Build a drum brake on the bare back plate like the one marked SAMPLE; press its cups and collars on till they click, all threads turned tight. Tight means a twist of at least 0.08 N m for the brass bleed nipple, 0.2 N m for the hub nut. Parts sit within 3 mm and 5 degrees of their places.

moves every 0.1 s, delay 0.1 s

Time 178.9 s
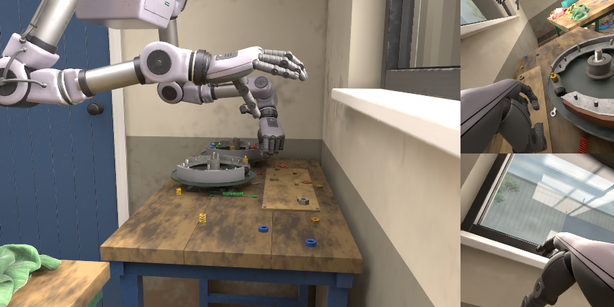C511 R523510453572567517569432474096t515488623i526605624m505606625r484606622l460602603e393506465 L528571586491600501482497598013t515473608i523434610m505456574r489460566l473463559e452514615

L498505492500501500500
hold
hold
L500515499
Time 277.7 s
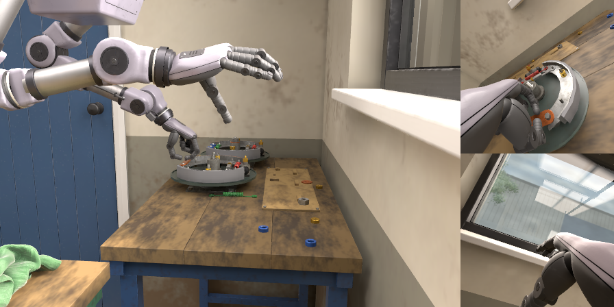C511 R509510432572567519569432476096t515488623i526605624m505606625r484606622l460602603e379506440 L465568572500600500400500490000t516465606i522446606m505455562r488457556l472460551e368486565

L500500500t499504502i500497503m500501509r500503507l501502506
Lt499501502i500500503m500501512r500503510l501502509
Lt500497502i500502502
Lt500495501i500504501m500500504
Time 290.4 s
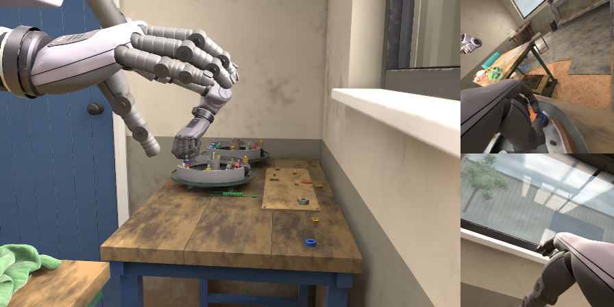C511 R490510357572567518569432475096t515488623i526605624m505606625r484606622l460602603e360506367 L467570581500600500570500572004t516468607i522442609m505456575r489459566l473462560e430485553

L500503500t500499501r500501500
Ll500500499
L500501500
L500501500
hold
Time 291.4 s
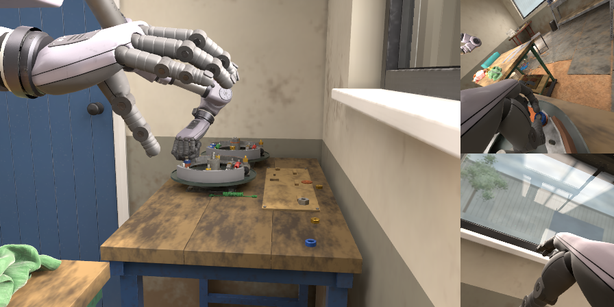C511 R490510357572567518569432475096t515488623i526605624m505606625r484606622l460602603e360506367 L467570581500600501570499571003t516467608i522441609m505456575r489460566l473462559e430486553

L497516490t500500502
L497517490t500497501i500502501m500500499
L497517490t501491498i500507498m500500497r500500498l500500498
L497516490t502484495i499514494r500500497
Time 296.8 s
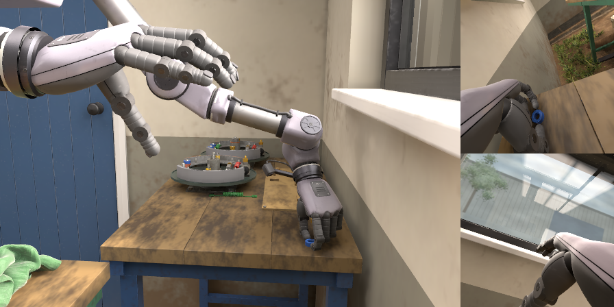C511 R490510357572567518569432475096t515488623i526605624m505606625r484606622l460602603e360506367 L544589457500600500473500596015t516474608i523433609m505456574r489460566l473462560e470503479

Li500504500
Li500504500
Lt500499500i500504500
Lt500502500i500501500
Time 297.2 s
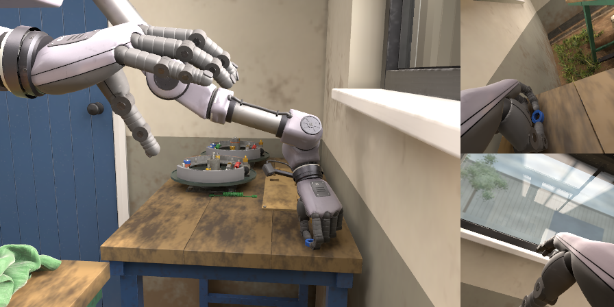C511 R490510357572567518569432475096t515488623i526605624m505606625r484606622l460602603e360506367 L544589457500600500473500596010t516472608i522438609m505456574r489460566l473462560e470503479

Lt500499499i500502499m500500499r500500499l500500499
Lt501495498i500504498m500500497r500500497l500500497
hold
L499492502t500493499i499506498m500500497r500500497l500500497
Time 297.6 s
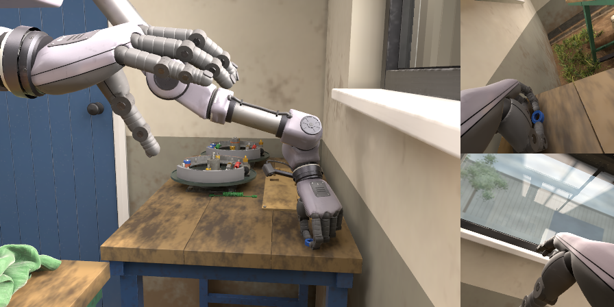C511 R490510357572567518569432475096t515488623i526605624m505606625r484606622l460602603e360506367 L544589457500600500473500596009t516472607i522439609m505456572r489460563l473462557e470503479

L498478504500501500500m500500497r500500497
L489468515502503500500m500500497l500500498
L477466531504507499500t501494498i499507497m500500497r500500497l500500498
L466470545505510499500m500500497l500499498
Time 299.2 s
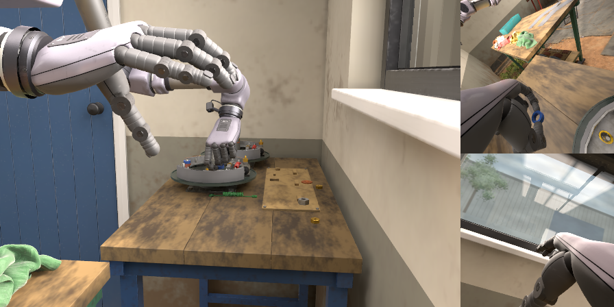C511 R490510357572567519569432475096t515488623i526605624m505606625r484606622l460602603e360506367 L493564528510599512547484587009t515471608i522439609m505455562r488457555l472460551e425501539

L460499556499524504500
L461500556498525505500
L461501556496526506500
L465506552496524507500
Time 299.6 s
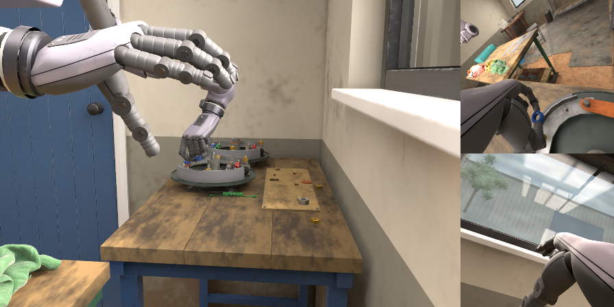C511 R490510357572567519569432475096t515488623i526605624m505606625r484606622l460602603e360506367 L474563554507600505578491561009t515471608i522439609m505455562r488457555l472460551e419482556

L470513544496521507500
L479514528497514505500
L489508512499507503500
L498502503
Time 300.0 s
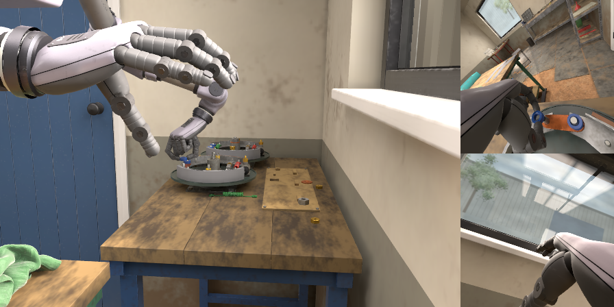C511 R490510357572567518569432475096t515488623i526605624m505606625r484606622l460602603e360506367 L464567567500600500590500544009t515471608i522439609m505455562r488457555l472460551e419484555

hold
hold
hold
hold
L501503501
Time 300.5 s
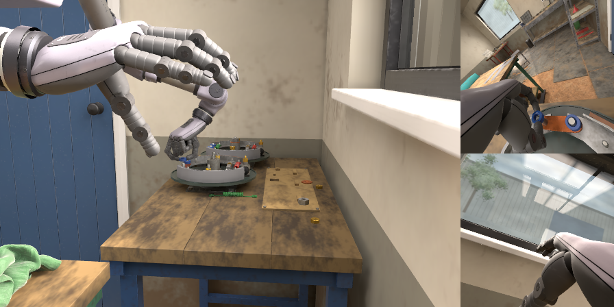C511 R490510357572567518569432475096t515488623i526605624m505606625r484606622l460602603e360506367 L464568567500600500590500543009t515471608i522439609m505455562r488457555l472460551e419485555

L501505501499500500500
L501506501
L500505501
L500506500
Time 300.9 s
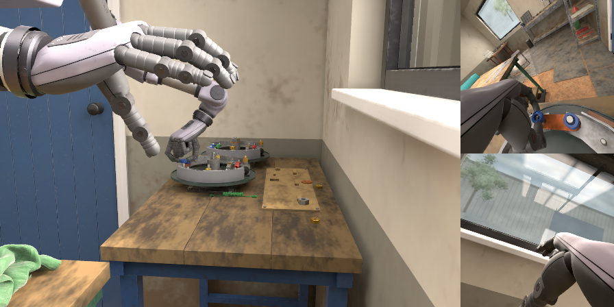C511 R490510357572567518569432475096t515488623i526605624m505606625r484606622l460602603e360506367 L465569567500600499590500544009t515471608i522439609m505455562r488457555l472460551e420487553

L500506500
L500506500
L500505500
hold
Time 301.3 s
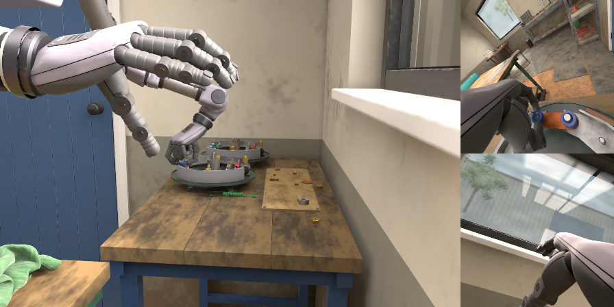C511 R490510357572567518569432475096t515488623i526605624m505606625r484606622l460602603e360506367 L465572567500600500590500543009t515471608i522439609m505455562r488457555l472460551e421489551

L500501500
hold
Lt503493497
hold
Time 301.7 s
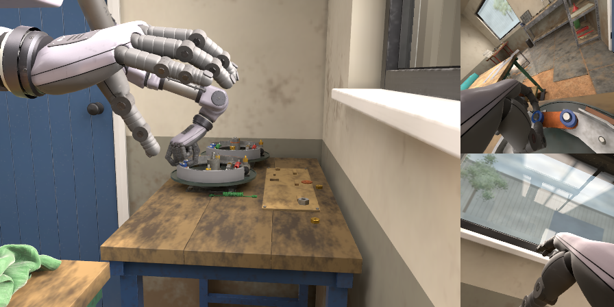C511 R490510357572567518569432475096t515488623i526605624m505606625r484606622l460602603e360506367 L465572567500600500590500543009t515471608i522439609m505455562r488457555l472460551e421490551

hold
hold
hold
L499501500
hold
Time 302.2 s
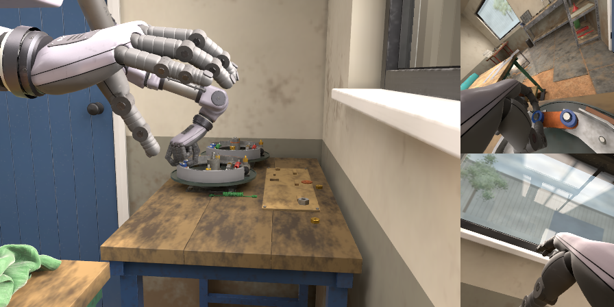C511 R490510357572567518569432475096t515488623i526605624m505606625r484606622l460602603e360506367 L465572567500600500590500543009t516471608i522439609m505455562r488457555l472460551e421490551

hold
Lt501495499i499505498
Lt501498499i500502499
Lt500501500i500499500
L500500500
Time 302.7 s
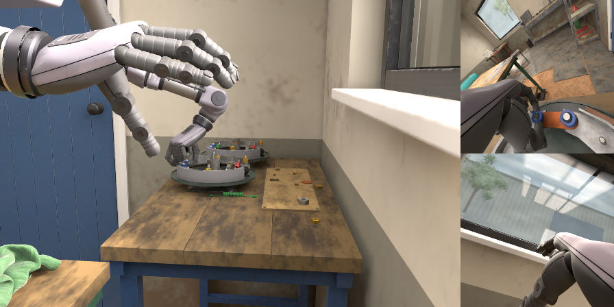C511 R490510357572567518569432475096t515488623i526605624m505606625r484606622l460602603e360506367 L465572567500600500590500543010t516472608i522439609m505455562r488457555l472460551e421490551

Lt500501500i500499500
Li500499500
Lt500502500i500498500
hold
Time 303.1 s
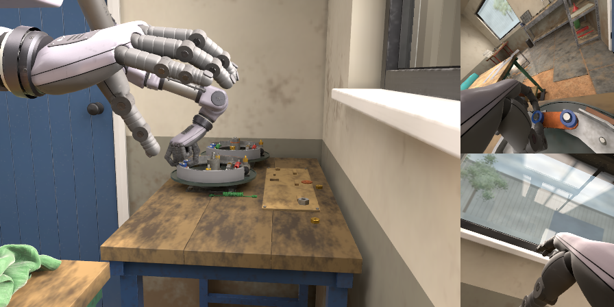C511 R490510357572567518569432475096t515488623i526605624m505606625r484606622l460602603e360506367 L465572567500600500590500543012t516473608i522437609m505455562r488457555l472460551e421490551

L500499500m500500501
L500494500t500499500i500499500m500501505r500502504l500501504
L501490500t500498500i500499500m500502507r500503506l501503505
L501492500m500502507r500502507l501502506
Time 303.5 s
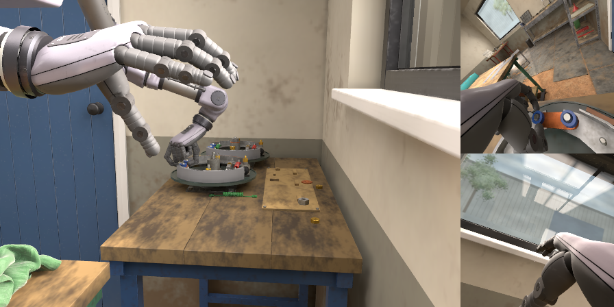C511 R490510357572567518569432475096t515488623i526605624m505606625r484606622l460602603e360506367 L465572567500600500590500543014t515474608i522436610m505456564r488457556l472460552e421489551

L500497500m500500506r500501506l500501505
Lm500499504
Lm500499503r500500502l500500502
Lt500499500i500502500r500500501
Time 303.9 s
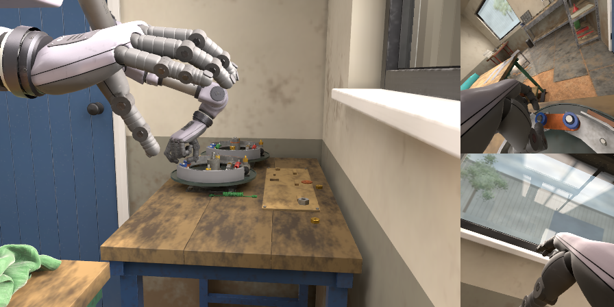C511 R490510357572567518569432475096t515488623i526605624m505606625r484606622l460602603e360506367 L465569567500600500590500544012t516473608i523435610m505456573r489460565l473462559e420487553

Lt500495500i500505500r500500501
hold
hold
Lt500501500
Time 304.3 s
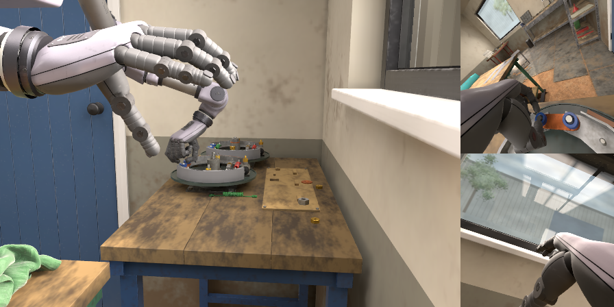C511 R490510357572567518569432475096t515488623i526605624m505606625r484606622l460602603e360506367 L465569567500600500590500543005t516468608i522440610m505456574r489460566l473463559e420487553

Lt501496498i500506497m500500499r500500499l500500499
L500501500t500501500i500501500m500500501r500501500l500500501
L500502500t500499500i500501500m500500501r500500501l500500501
L500503500t499500501i500497501r500500501
L500503500i500498501
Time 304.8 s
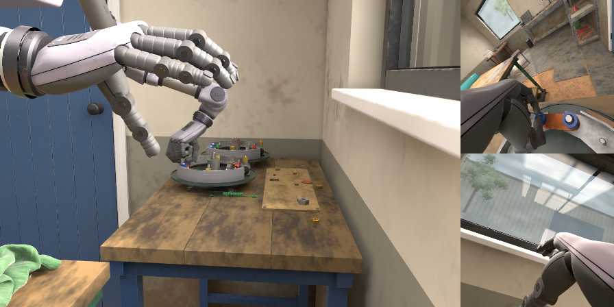C511 R490510357572567518569432475096t515488623i526605624m505606625r484606622l460602603e360506367 L465570567500600500590500543003t516467608i522442609m505456575r489460566l473463560e420488552

hold
L499502499t500500501m500500499
hold
hold
L499504498t500501501
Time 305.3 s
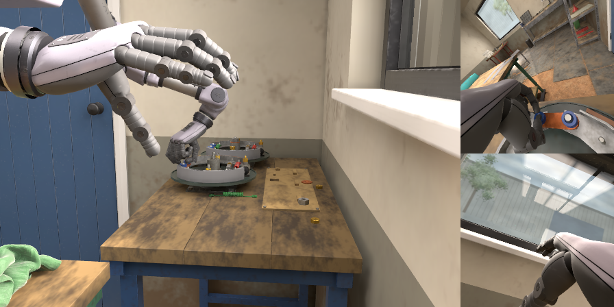C511 R490510357572567518569432475096t515488623i526605624m505606625r484606622l460602603e360506367 L465570567500600500590500543003t515466608i522441609m505456574r489460566l473463560e420488552

L498506496i500499501
L498509494500500500500
L497513492t500501502
L496514491i500498502
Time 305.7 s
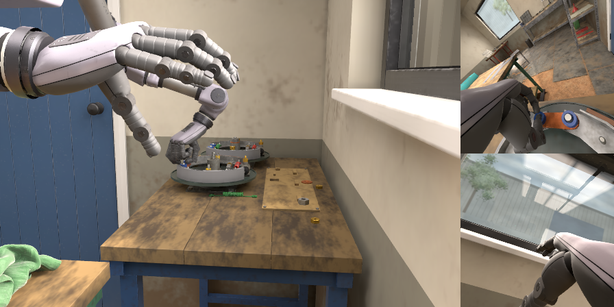C511 R490510357572567518569432475096t515488623i526605624m505606625r484606622l460602603e360506367 L465571567500600501590500543003t516467607i522441608m505456574r489460566l473463560e420489551

L495516491t500498501i500502501r500500499l500500499
Lt500491498i499507498m500500497r500500497l500500497
Lt502484495i499513494
Lt503477491i498519490m500500497r500500497l500500497
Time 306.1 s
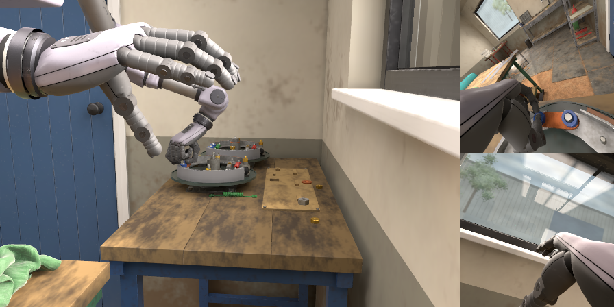C511 R490510357572567519569432475096t515488623i526605624m505606625r484606622l460602603e360506367 L465571567500600502590499543003t516467605i522442606m505456572r489460564l473462558e420490551

Lm500500497r500500497
Li499517491m500500497r500500497l500500498
Lt503479492i499516492m500500497r500500497l500500498
Lt503481493i499515493m500500497r500499497l500500498
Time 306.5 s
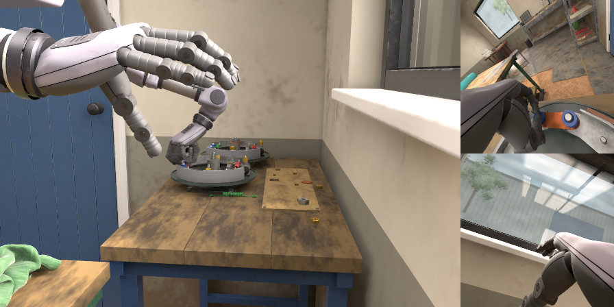C511 R490510357572567519569432475096t515488623i526605624m505606625r484606622l460602603e360506367 L465571567500600502590499543001t516466605i522443606m505456568r489460561l473462555e420489551

L499502497499500500500t501490497i499508497m500500499r500500499l500500499
L499502499t499500500i500501500m500500502r500500502l500500501
L502499497500497500500t500501499i500499499
L507490493501494498500t500501499
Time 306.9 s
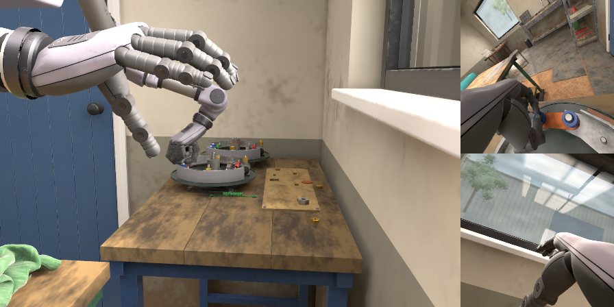C511 R490510357572567518569432475096t515488623i526605624m505606625r484606622l460602603e360506367 L465571567500600501590499543001t516466605i522444606m505456568r489460560l473463555e420489552

L517485484505488496500t500502500i500498500
L529488474509481495500t500506502i501493502m500500503r500500502l500500502
L537495465510475493500t500508503i501490503m500500504r500500504l500500503
L541499460510472492500m500500504l500500503
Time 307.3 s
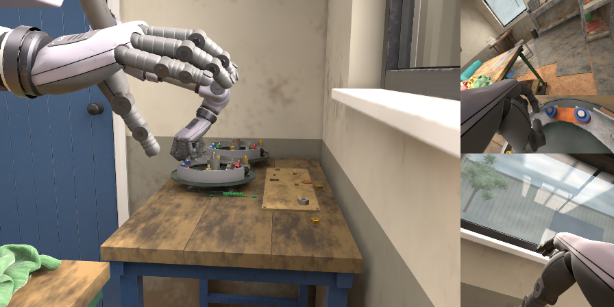C511 R490510357572567518569432475096t515488623i526605624m505606625r484606622l460602603e360506367 L474567559505599511579489560008t516471606i522438607m505456571r489460562l473463556e421488553

L539500463509472493500i500495502r500500503l500500502
L541501462508471493500
L542502463506471493500t499501501m500500501l500500501
L542502463504470493500
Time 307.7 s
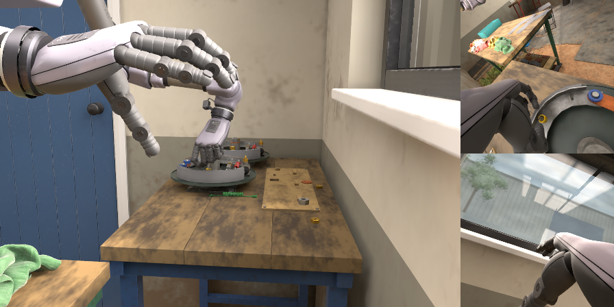C511 R490510357572567518569432475096t515488623i526605624m505606625r484606622l460602603e360506367 L488566546507597525552475582016t516475608i523432609m505456573r489460566l473463559e423495546

L542502463503470493500
L542502463502470493500
L543503463500470494500
L543503463498470494500
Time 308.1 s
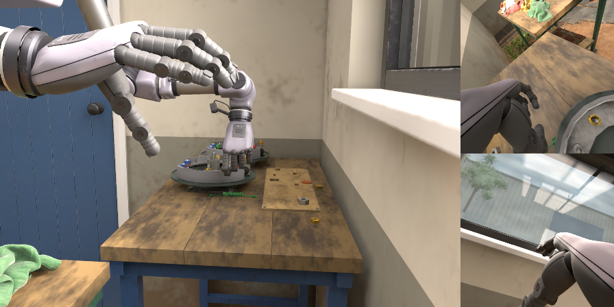C511 R490510357572567518569432475096t515488623i526605624m505606625r484606622l460602603e360506367 L508567529503595532505468595017t515476608i523432610m505456574r489460566l473463559e433507528

L542504464497470494500
L543504463496470493500
L543504464494471493500
L543505465492471494500
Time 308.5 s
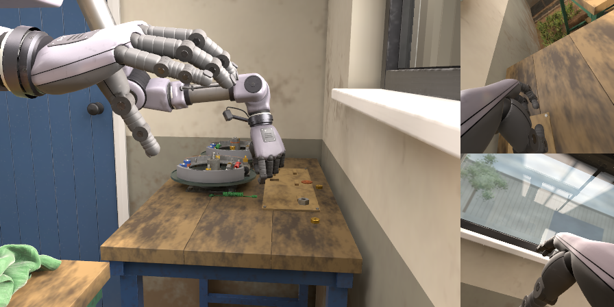C511 R490510357572567518569432475096t515488623i526605624m505606625r484606622l460602603e360506367 L525569514498596527463474589017t515476608i523432610m505456574r489460566l473463559e442512513

L543506465490471494500
L542506465489473494500
L539509467488475494500
L536512470488477494500
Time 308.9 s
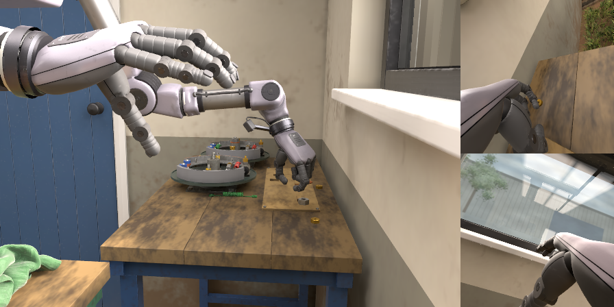C511 R490510357572567518569432475096t515488623i526605624m505606625r484606622l460602603e360506367 L541571500497599514432488572017t515476608i523432610m505456574r489460566l473463559e449513503

L526511478491483496500
L513506489
L503502498499498499500
L499501502500500499500
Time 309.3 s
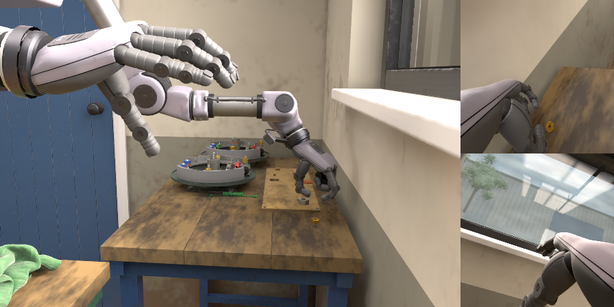C511 R490510357572567518569432475096t515488623i526605624m505606625r484606622l460602603e360506367 L552574490500600501416500555017t515476608i523432610m505456574r489460566l473463559e455511496

hold
hold
L501522503
L501541504500501501500
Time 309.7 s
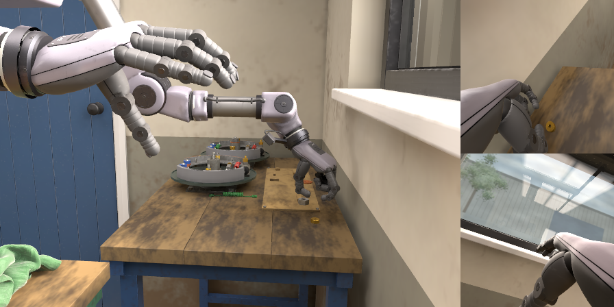C511 R490510357572567518569432475096t515488623i526605624m505606625r484606622l460602603e360506367 L552575490501600501416501555017t515476608i523432610m505456574r489460566l473463559e455511496

L500540502
L501525501
L500513500
hold
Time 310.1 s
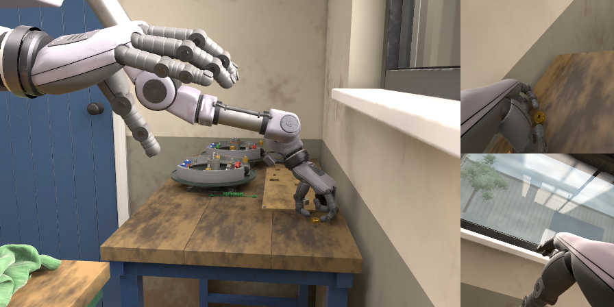C511 R490510357572567518569432475096t515488623i526605624m505606625r484606622l460602603e360506367 L553588492500600500417500556017t515476608i523432610m505456574r489460566l473463559e461508494

hold
L499501500t501498500i500501500
Lt501495500i500505500
hold
Lt500497500i500505500
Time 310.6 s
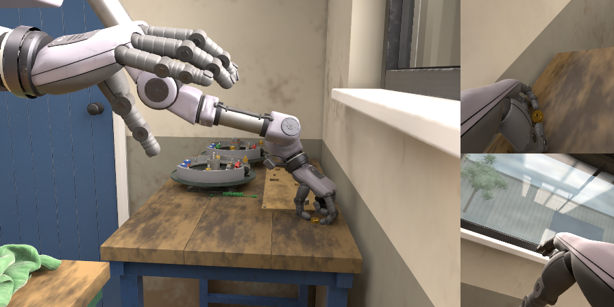C511 R490510357572567518569432475096t515488623i526605624m505606625r484606622l460602603e360506367 L553589491500600500417500556011t516472608i522436609m505456574r489460566l473463559e461508494

Li500504500
Lt500499500i500504500
Lt500498500i500504500
Lt500500499i500501500
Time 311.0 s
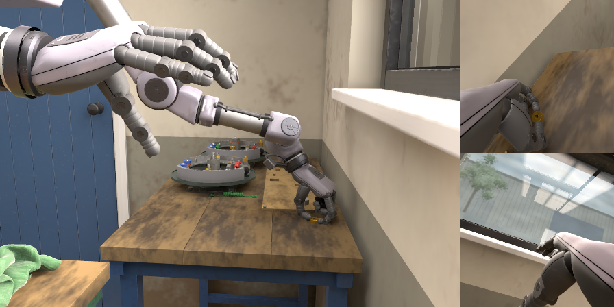C511 R490510357572567518569432475096t515488623i526605624m505606625r484606622l460602603e360506367 L553589491500600500417500556008t516471608i522440609m505456574r489460566l473463559e461508494

Lt500497498i500503498m500500498r500500498l500500498
Lt501495498i500505497m500500497r500500497
L499498501500499500500m500500497r500500497l500500497
L496488504500496502500t501494499i500506498m500500497r500500497
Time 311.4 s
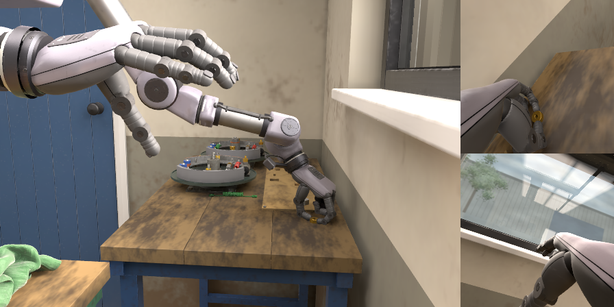C511 R490510357572567518569432475096t515488623i526605624m505606625r484606622l460602603e360506367 L552589492500600500417500555007t516470607i522440609m505456571r489460563l473462557e461509494

L490479509499492506500m500500497r500500497l500500498
L481477517499485511500t501493498m500500497r500500497l500500498
L472480525499478514500m500500497r500500497l500500498
L466484528499474515500
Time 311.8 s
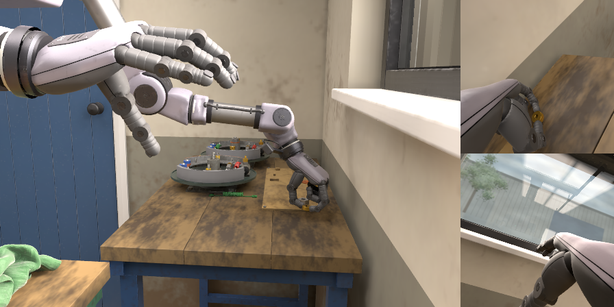C511 R490510357572567518569432475096t515488623i526605624m505606625r484606622l460602603e360506367 L545581498487599498408489538006t515469608i522440609m505456568r489460559l473462554e452512498

L464486529500472515500i499507497m500500497r500499497l500499498
L464487530501472515500
L464488530503472514500m500500497l500499498
L463488530504471512500m500499498r500499499
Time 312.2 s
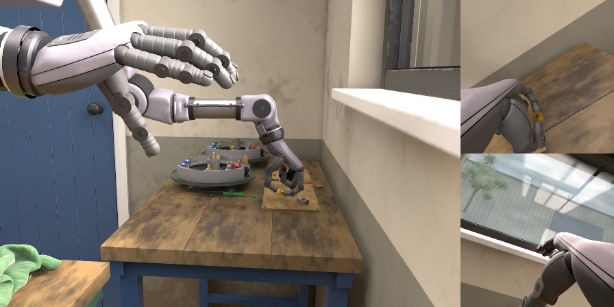C511 R490510357572567518569432475096t515488623i526605624m505606625r484606622l460602603e360506367 L531575508471595491404471504006t515469608i522441610m505456565r488459557l473462553e443514504

L462488531505471510500
L461488531506471508500m500499499r500499499l500499499
L460488532508471507500
L458487533509470506500
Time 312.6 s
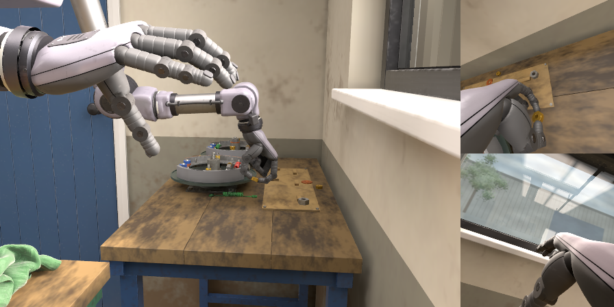C511 R490510357572567518569432475096t515488623i526605624m505606625r484606622l460602603e360506367 L512570523464592484418461458007t515469608i522441610m505455563r488457555l472461551e428514515

L456487534510470504500
L455487534511471501500
L453487535512471499500
L451488536512472496500
